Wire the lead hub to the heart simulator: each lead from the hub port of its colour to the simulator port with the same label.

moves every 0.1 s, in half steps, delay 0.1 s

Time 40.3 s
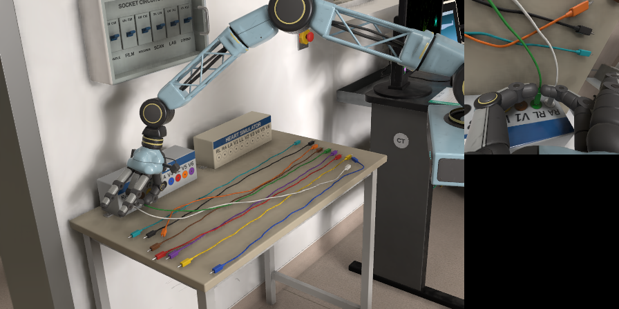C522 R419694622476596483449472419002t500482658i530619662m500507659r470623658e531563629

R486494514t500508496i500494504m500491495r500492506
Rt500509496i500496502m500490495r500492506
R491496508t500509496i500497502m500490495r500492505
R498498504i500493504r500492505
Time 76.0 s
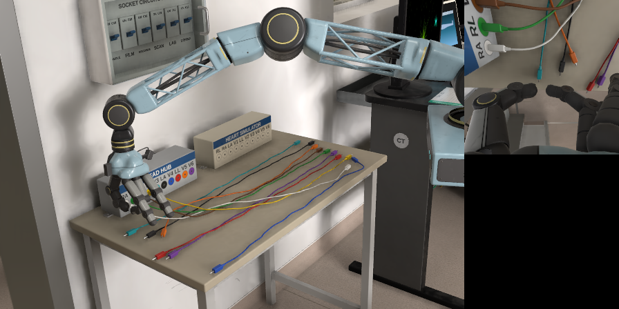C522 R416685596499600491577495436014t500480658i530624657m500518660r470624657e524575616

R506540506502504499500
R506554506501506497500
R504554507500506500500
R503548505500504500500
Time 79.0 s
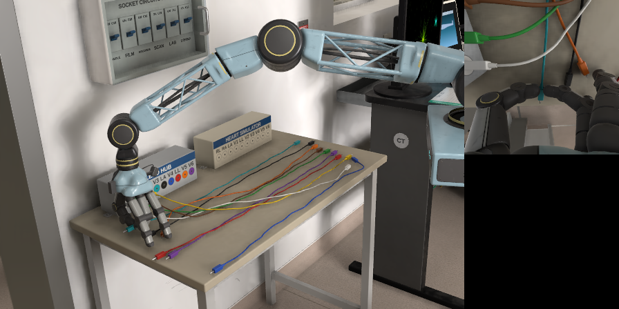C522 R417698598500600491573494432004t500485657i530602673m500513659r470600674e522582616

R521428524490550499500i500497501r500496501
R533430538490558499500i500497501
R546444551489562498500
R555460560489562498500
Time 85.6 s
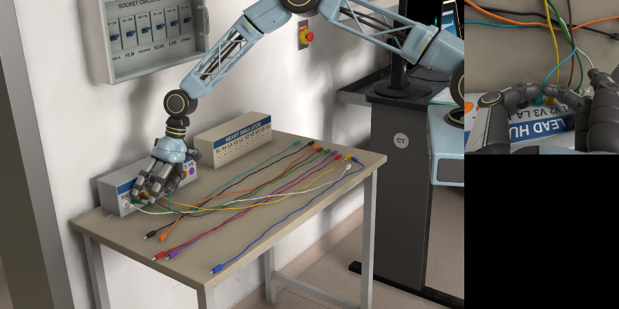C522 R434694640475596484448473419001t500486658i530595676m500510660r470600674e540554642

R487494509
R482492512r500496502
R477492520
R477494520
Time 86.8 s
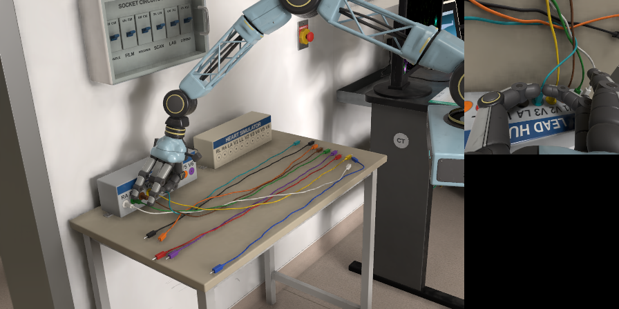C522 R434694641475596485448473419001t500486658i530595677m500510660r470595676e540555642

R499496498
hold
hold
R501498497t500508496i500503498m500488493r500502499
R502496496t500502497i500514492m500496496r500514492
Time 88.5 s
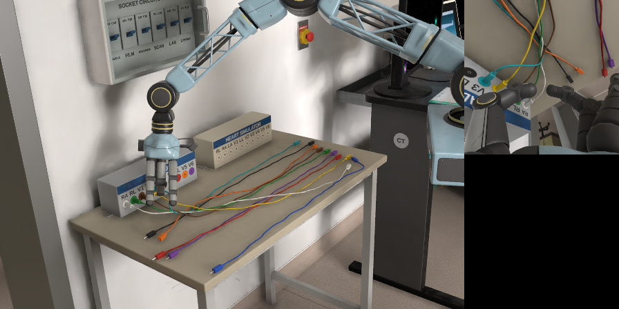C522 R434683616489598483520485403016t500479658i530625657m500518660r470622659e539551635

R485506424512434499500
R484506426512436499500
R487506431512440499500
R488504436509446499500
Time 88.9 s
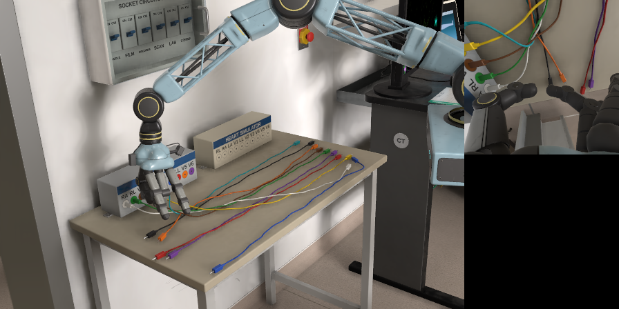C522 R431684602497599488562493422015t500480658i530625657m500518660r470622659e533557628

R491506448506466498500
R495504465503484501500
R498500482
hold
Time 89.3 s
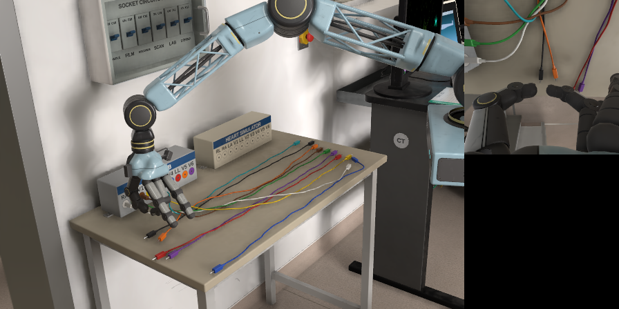C522 R430685592499600491577495437015t500480658i530625657m500518660r470622659e529561621

R500500500
hold
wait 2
R502520506497500495500
R502542511494500492500
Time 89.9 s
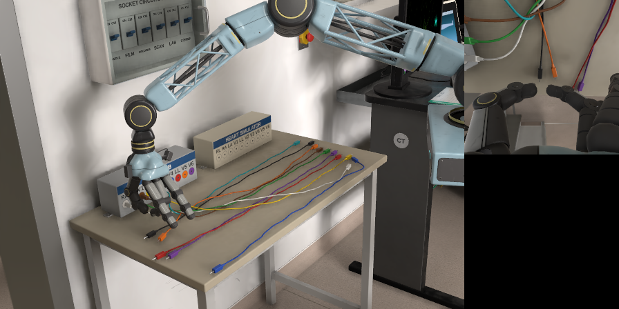C522 R430685592499600491577495436015t500480658i530625657m500518660r470622659e529561620

R505556514492500488500
R502550511493500490500
R503540505
R501536502
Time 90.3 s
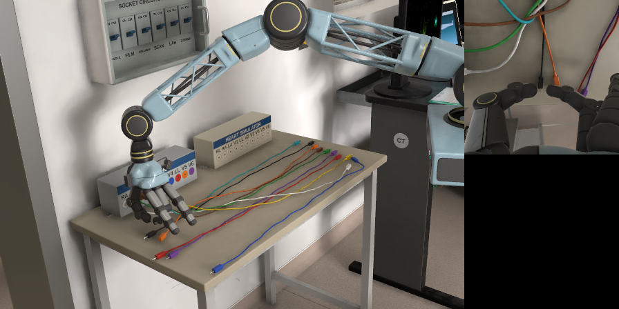C522 R430694594506599487576487437015t500480658i530625657m500518660r470622659e526571623

R500526500
R500518500
R497508502
R495502503
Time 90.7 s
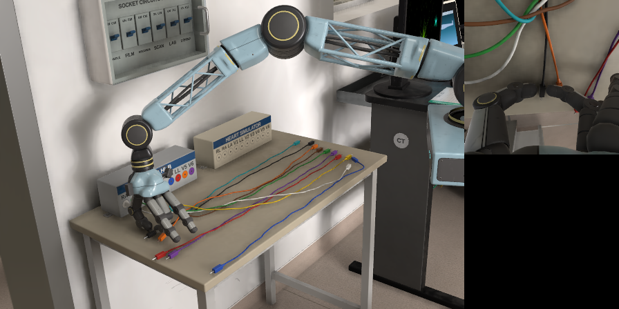C522 R430700594507599486576486437015t500480658i530625657m500518660r470622659e525576622

R494498506503500505500
R494498506506500508500
R498502501
R503510498502500503500
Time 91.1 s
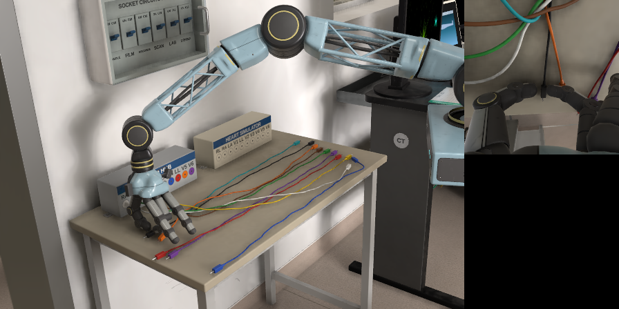C522 R429700595504599488577489437015t500480658i530625657m500518660r470622659e525575622

R505510497
R505504497
Rm500500501
hold
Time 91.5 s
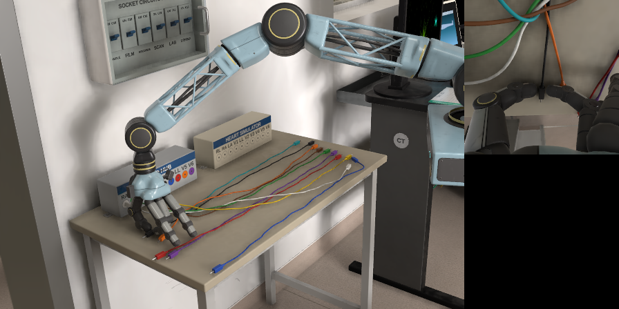C522 R430701595503599489577491437014t500480658i530625657m500518659r470622659e526574622

R500502500t500502500m500499501r500503498
Rt500505500m500496501
Rm500495500
Rt500505500m500495500
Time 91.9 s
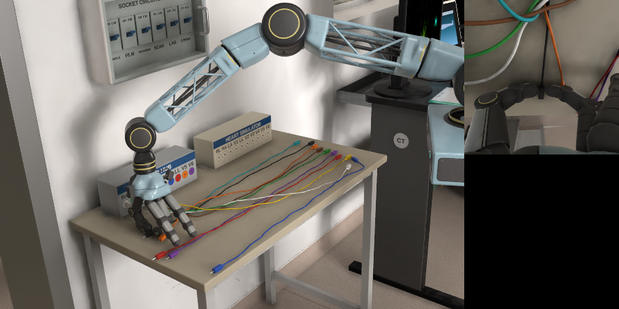C522 R430701595503599489577491437010t500482658i530625657m500515660r470624658e526574622

Rt500500499m500499499
Rt500501498i500498502m500496498r500498502
Rt500503497i500493506m500493496r500493506
Rt500505497m500491495
Ri500492506m500492496r500492506
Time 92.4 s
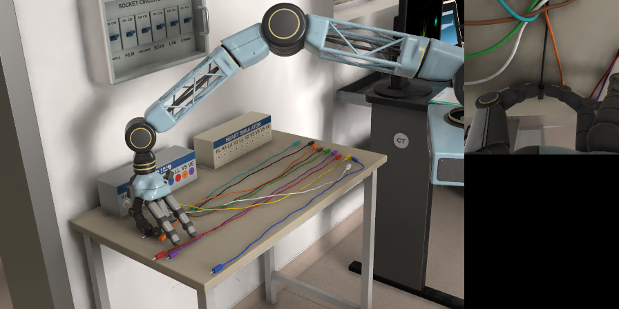C522 R430702594503599489577491437007t500483657i530623658m500513660r470623659e526574622

Rt500505498i500492506m500492496r500492506
Ri500492506r500492506
Ri500492505r500492505
Ri500492505m500491496r500492505
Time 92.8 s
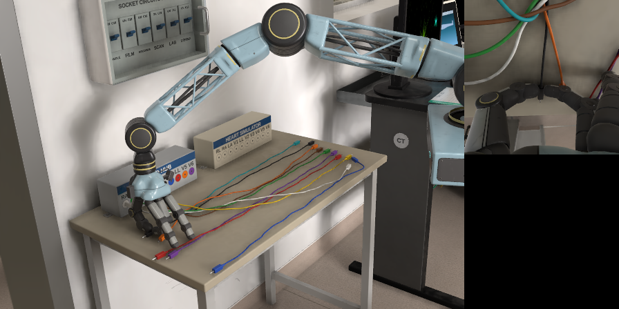C522 R430702594503599489577491437006t500484657i530612667m500513659r470612667e526574622

Ri500492505r500492505
R500502500i500492505r500492505
Rt500505498i500492505r500492505
Ri500492505
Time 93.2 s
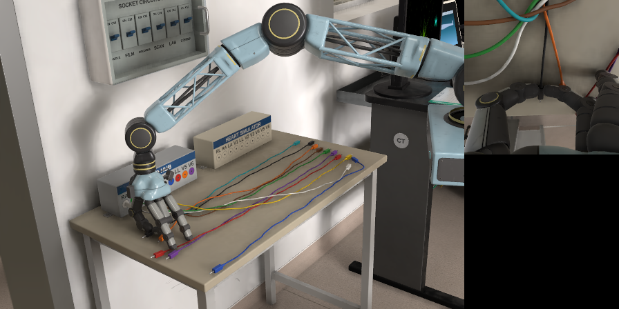C522 R430701594503599489577491437005t500484657i530606671m500513659r470605672e526574622

hold
hold
R498496501t500509495i500498501m500485492r500498501
R499486503t500513492m500479487
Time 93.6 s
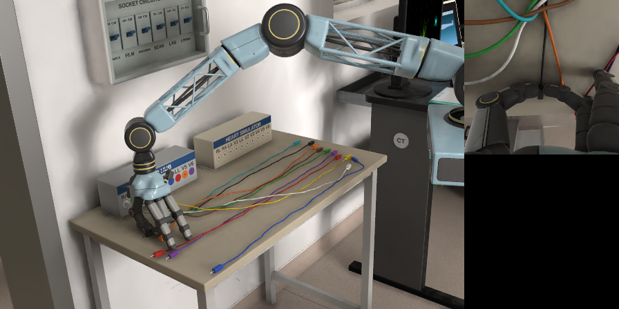C522 R430701594503599488577490437005t500484658i530604672m500513659r470602673e525574622

R499470503501502502500t500514492i500498501r500498501
R502454503501508502500i500497501r500498501
R506436513498526501500m500479487r500498501
R511426524494544499500i500497501r500498501
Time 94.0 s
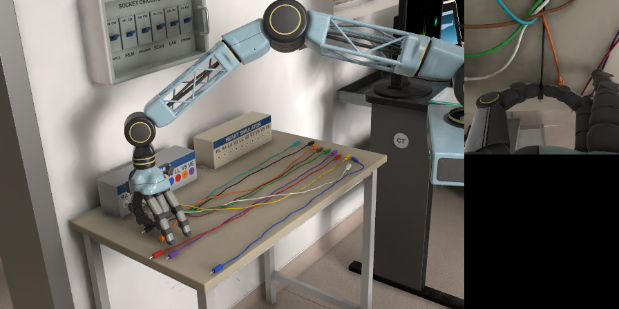C522 R430696595503599489575491435004t500484658i530601674m500512659r470600674e527570622

R522426543492558498500i500496502r500498501
R530434559490562499500
R538452574490564499500
R541468583489564498500
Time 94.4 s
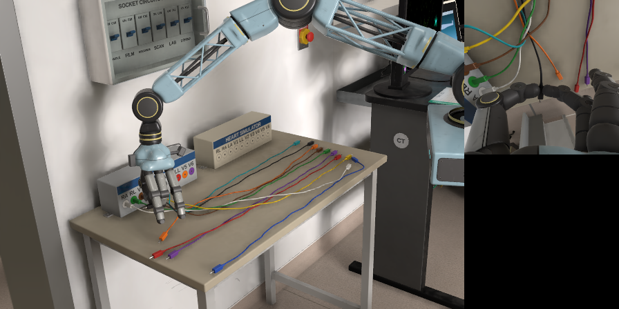C522 R434682602497599484548487413004t500484658i530597676m500512659r470599675e534555628

R540490589489564498500
R539500590489564498500
R535514592491564497500
R527524590492564498500
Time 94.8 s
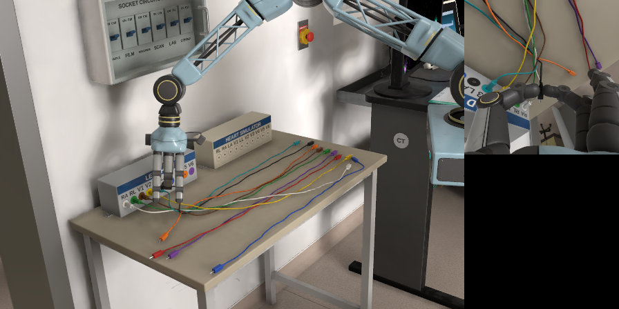C522 R442679621489597480499480402004t500484658i530596676m500512659r470598675e545544639

R518538587492564498500
R507542582490562499500
R495546568493554500500
R487546552496542501500
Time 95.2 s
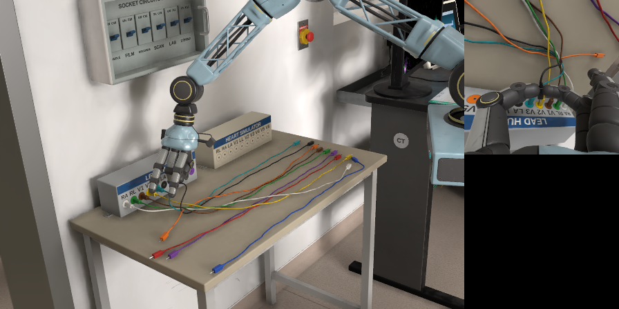C522 R445685637482596480461475411004t500484658i530596676m500512659r470598675e547545644

R484538533497524499500
R484528523
R487516513
R492506506501500502500
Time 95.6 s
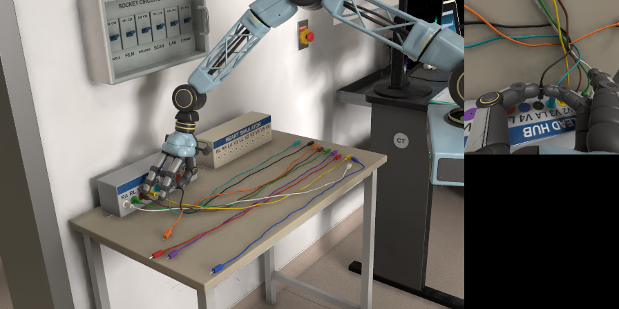C522 R442693645478596482444473422004t500484658i530596676m500512659r470598675e544551646

R495500503
hold
hold
hold
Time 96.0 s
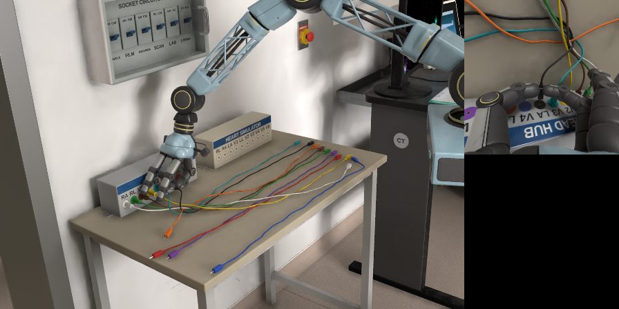C522 R441694646478596482444472422004t500484658i530596676m500512659r470598675e544553647

hold
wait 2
R501498502500498500500
R499496503
R496498505500498500500
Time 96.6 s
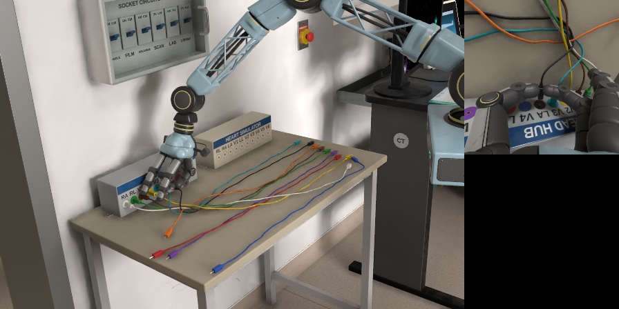C522 R441694646478596482445473421004t500484658i530596676m500512659r470598675e544552647

R493498507
R491500508
R491500508
R491500508
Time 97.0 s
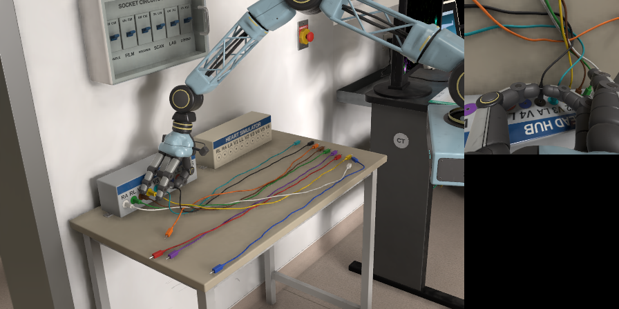C522 R440694647478596482445473421004t500484658i530596676m500512659r470598675e543554647

R490498509
R491498508
hold
hold
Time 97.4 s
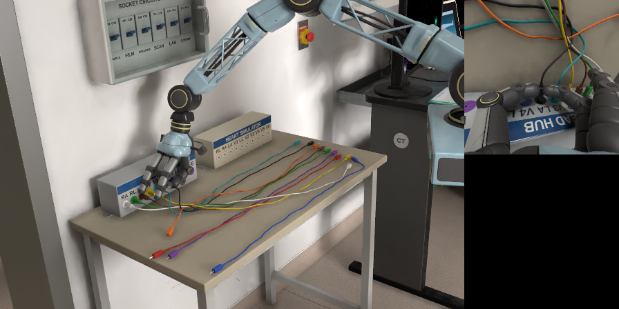C522 R439694648478596482446473421004t500484658i530596676m500512659r470598675e543555647

hold
hold
R493500507
hold
R491498508
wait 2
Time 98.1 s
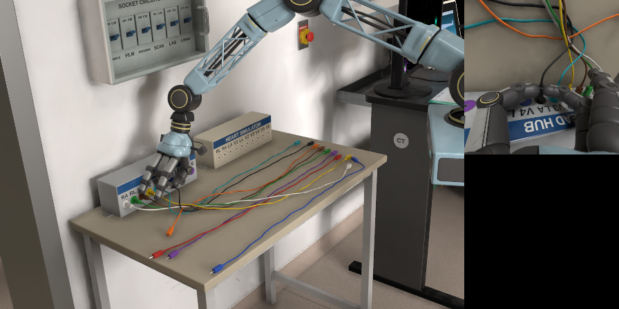C522 R439694648478596482446473420004t500484658i530596676m500512659r470598675e543555648

R493500507t500510494i500499500m500485491r500499500
R493500504t500503499i500499500m500495498r500499500
R497498502t500499500i500501500m500500501r500501500
R500498500i500501500m500501500r500501500
R502500499t500499500
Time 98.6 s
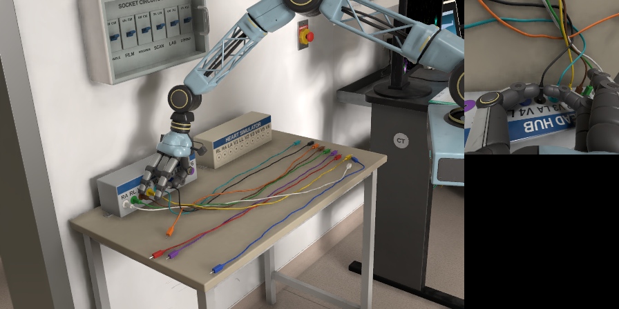C522 R439694648478596482446473420006t500484658i530595676m500513660r470597676e543555647

R503500498t500499500m500500499
R506502491t500496499m500503499
R507504486t500498499m500501499
R509506482502498503500
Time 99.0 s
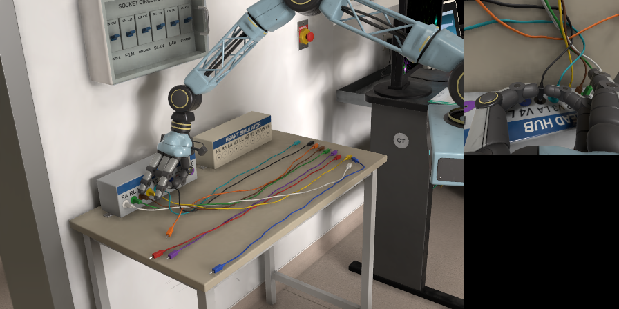C522 R439694648478596482446473421009t500482658i530596676m500514660r470598676e543554647

R509504484504494507500t500502501i500529481m500499501r500527481
R509502492t500505501m500496501
R503502498
Rt500505500m500495500
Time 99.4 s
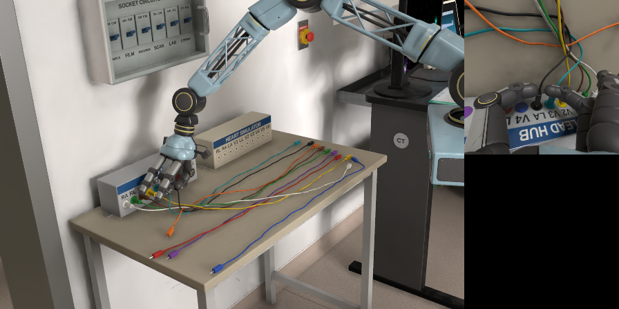C522 R441694645476596483448473419009t500482658i530616664m500515660r470616664e544552646

R498498501t500505500m500495500
R497494502m500495500
R496492505501500502500t500499500m500495500
R490496509t500502498m500496497
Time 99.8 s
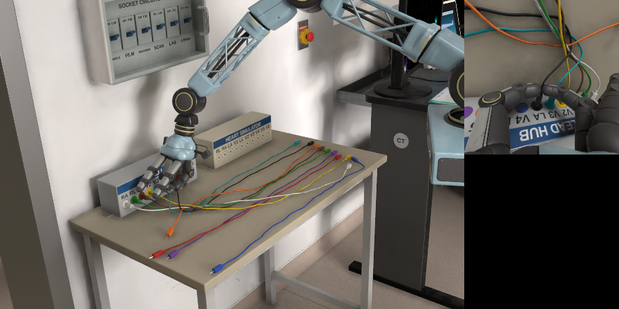C522 R441694645476596483448473419000t500487659i530624657m500510661r470625657e544552646

R486498514t500506496i500496503m500491494r500495505
R481500518t500505497i500494505m500493496r500493506
R479498519i500493506m500493496r500493506
R482494517t500505498i500492506m500492496r500494505
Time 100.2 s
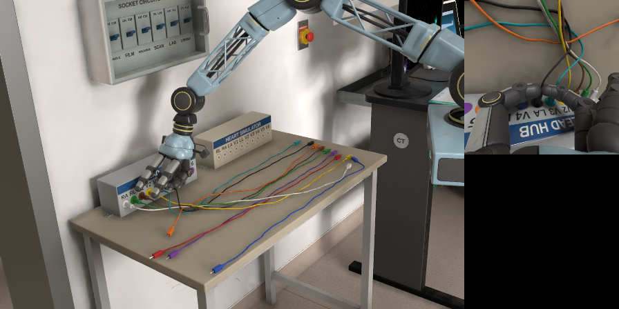C522 R439694646476596483448473419000t500487658i530620661m500509660r470620661e543554647

R481492515i500492506r500494505
R488494508t500506497m500491495r500494504
R495496503i500493505m500490495r500497502
R499496498t500507496i500494504m500490494r500498501
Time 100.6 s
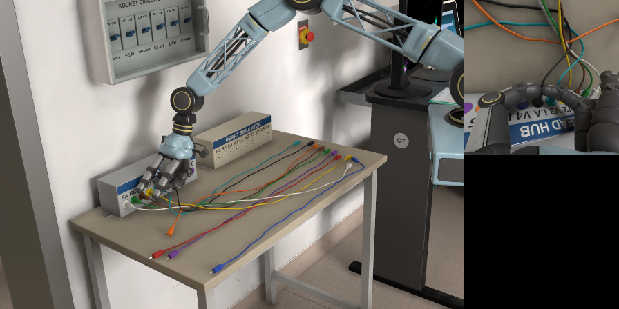C522 R439694646475595483448473419000t500487658i530612667m500509660r470613667e544553647

R501496497i500494504m500489493r500495503
Rt500506497m500492495
Rt500504498i500499500m500495497
R499500498i500503498r500499500
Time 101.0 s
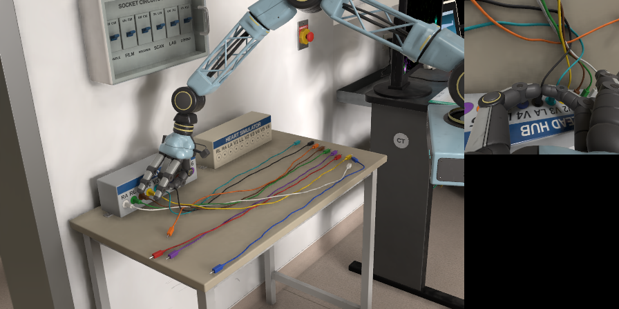C522 R440694646475595484448473419000t500487658i530606671m500509660r470609669e544552647

Ri500505497r500503498
Ri500505496r500504497
hold
Rt500503498i500504497m500496497r500504498
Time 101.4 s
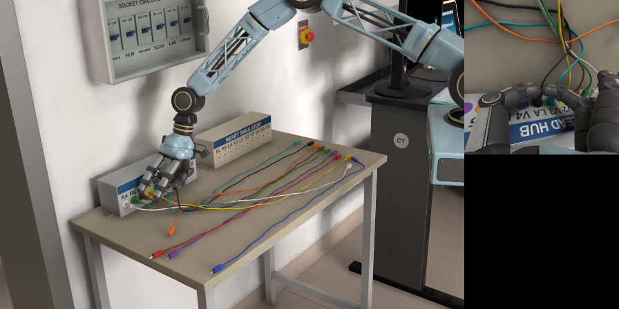C522 R439694646475595484448473419000t500487658i530610668m500509660r470610668e544552647

R502498499t500499499i500508495m500501499r500507495
R504494499t500495500i500512491m500507500r500511492
R509486499t500493500i500511492m500509500r500511491
R513478494e507476488
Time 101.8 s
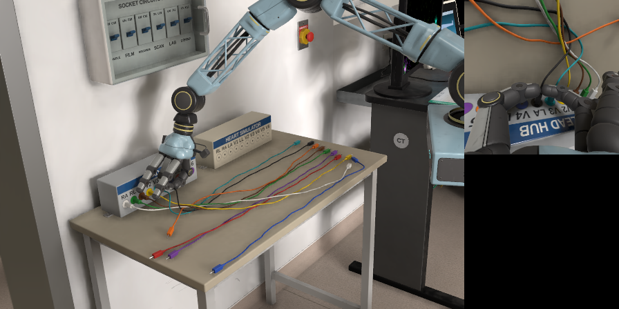C522 R440693646475595484449473419001t500486658i530618663m500510660r470617663e544552647

R515470483r500503497
R520466465502492499500
R525470444503482498500
R529474425506470498500r500503497
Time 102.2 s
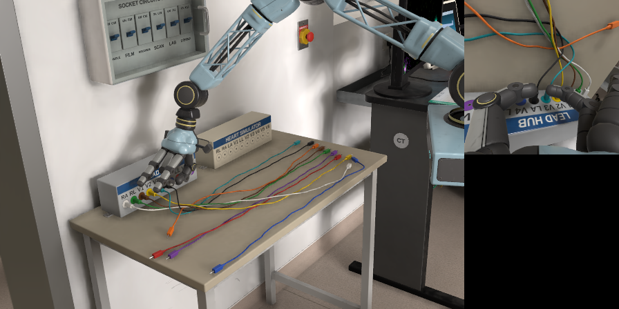C522 R443688642475595484450473418014t500480658i530624657m500518660r470622659e546546644

R534480404509460499500
R538484392509454499500
R540490384508450497500
R539496379508448497500
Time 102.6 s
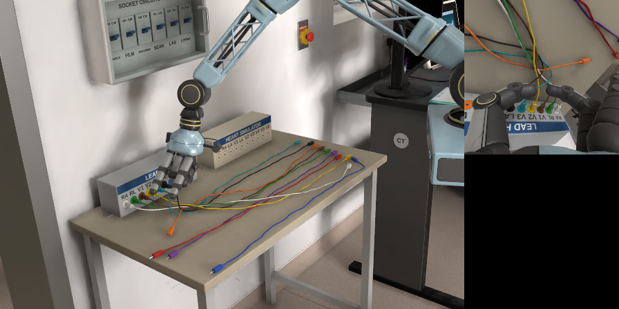C522 R450684625480596483472478407015t500479658i530624657m500518660r470622660e548538637

R540498377509448499500
R540498377509448499500
R541502378511448498500
R539504379511448498500
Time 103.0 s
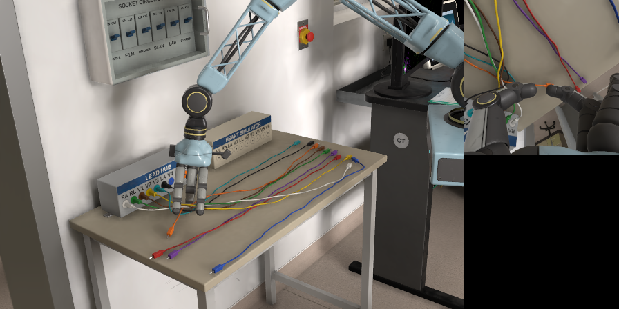C522 R459683598488598483512485402015t500479658i530624657m500518660r470622660e546533625

R540504377509448499500
R538502378509448499500
R539504379509448496500
R535504384508452497500r500504496
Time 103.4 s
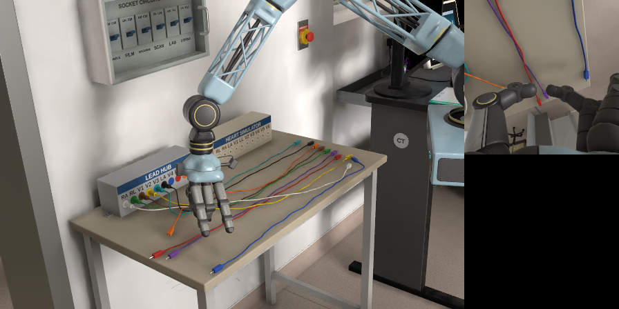C522 R467684573494599487547491412015t500479658i530624657m500518660r470622660e544532612

R533506396508456497500
R530504415506466498500
R526502427504476499500
R520502443503488501500r500505496e499496460
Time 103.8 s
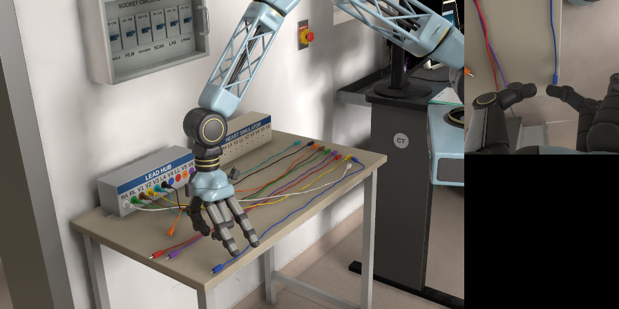C522 R472685555499600491568494427015t500479658i530624657m500518660r470622660e542533604

R515500461e500496468
R509500477r500503497e500498483
R503500491e501500494
hold
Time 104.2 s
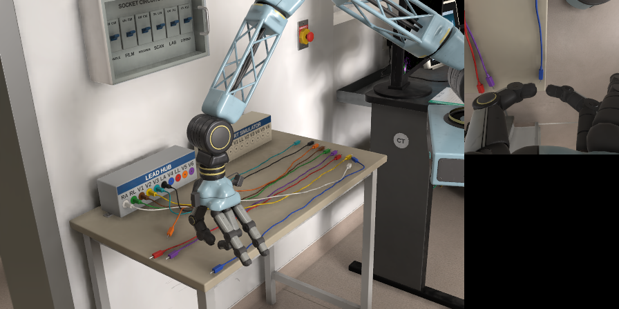C522 R476685546499600492572495430015t500479658i530624657m500518660r470625656e542532597

hold
hold
R503522505497500499500
R506544508
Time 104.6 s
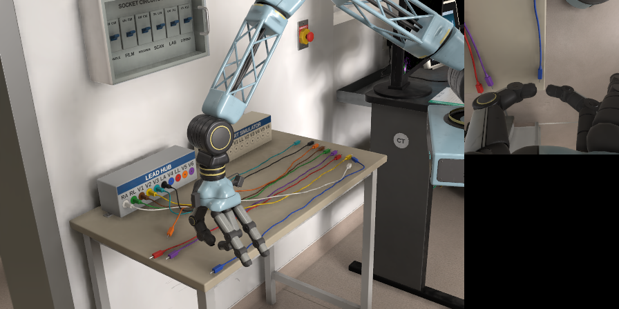C522 R476686546499600492572495430015t500479658i530624657m500518660r470625656e541533597

R507558510496500498500
R504552507
R503546505
R501538502
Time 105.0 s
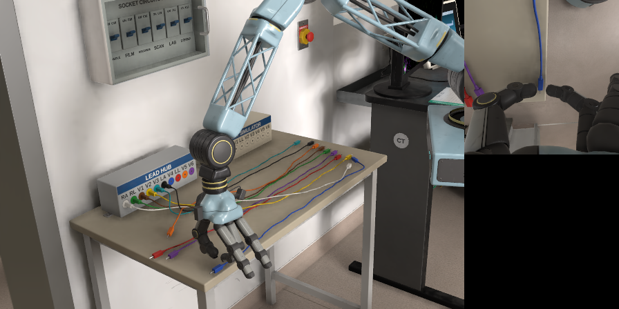C522 R477696548500599490572493431015t500479658i530624657m500518660r470625656e538538599

R500528500
R500518500
R501510502
R501506502
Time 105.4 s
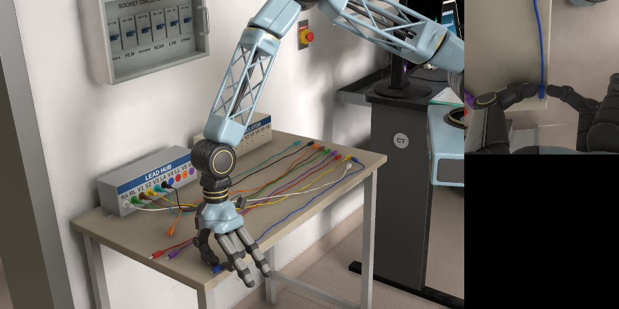C522 R477701548500599490572493430015t500479658i530624657m500518660r470625656e535542598

hold
R500502500499500498500t500502500m500498500
Rt500505500m500495500
Rm500495500
Rm500495500
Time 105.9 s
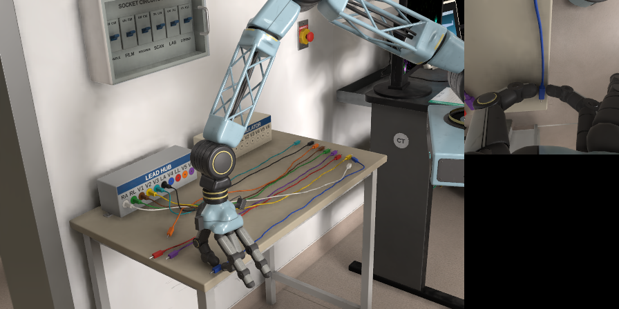C522 R477702548500599489572492431010t500482657i530624657m500515660r470625656e535543598

Rt500499500m500498499r500499501
Rt500501499i500497503m500495497r500496503
Rt500503498i500493506m500492495r500493506
Rt500504498m500491495r500493506
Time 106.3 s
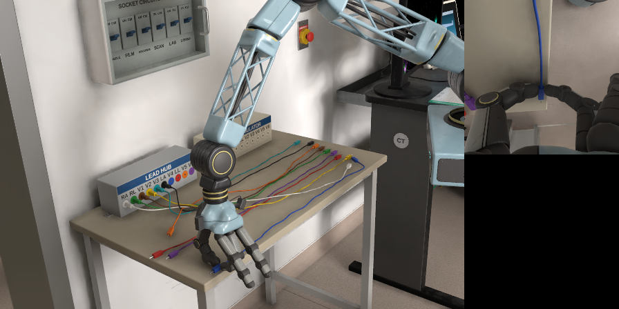C522 R477702548500599489572492431008t500483657i530624657m500514660r470624657e535543598

Rt500505498i500492506m500491496r500492506
Ri500492506r500492506
Ri500492506r500492506
Ri500492505r500492505
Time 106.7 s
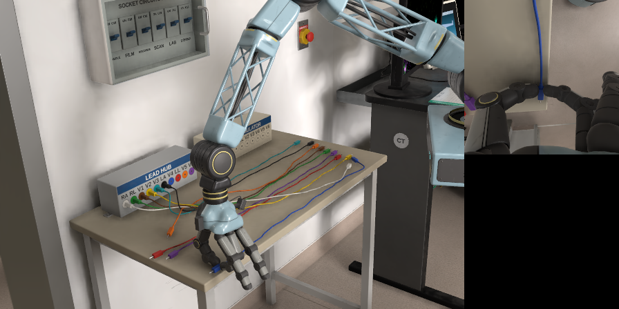C522 R477702548500599489572492431006t500483657i530615665m500512659r470615665e535543598

Rt500505498i500492505r500492505
Ri500492505r500492505
R502496499t500509495i500492504m500486492r500492505
R502488499t500513493i500494503m500480488r500493504
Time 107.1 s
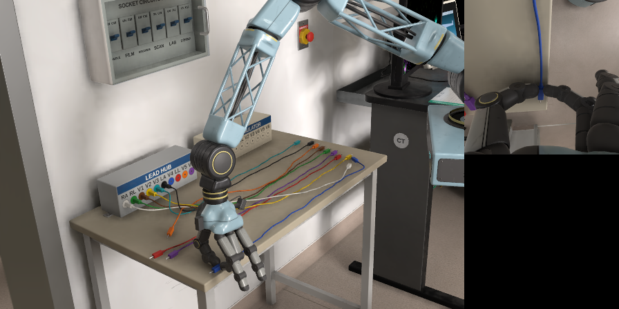C522 R477702548500599489571492431006t500483657i530605672m500513660r470605672e535543598

R501476502i500495502
R499462506t500513493i500495502m500479488r500496501
R497448514500506500500m500479487r500497501
R496436527497514499500i500496502r500496501
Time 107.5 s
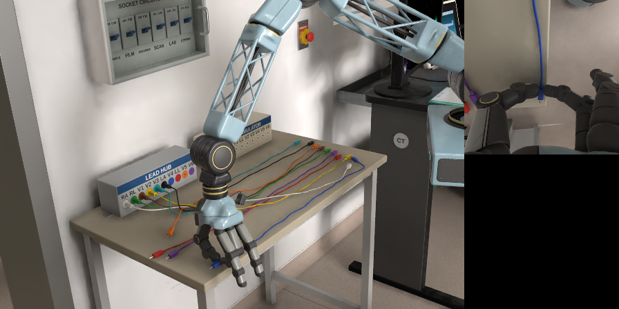C522 R477698548500599489571492430004t500484657i530598674m500512659r470598675e536540599

R492430549496526501500
R484430576494536499500e540452548
R479440598493542497500e538460556
R477456612492546498500
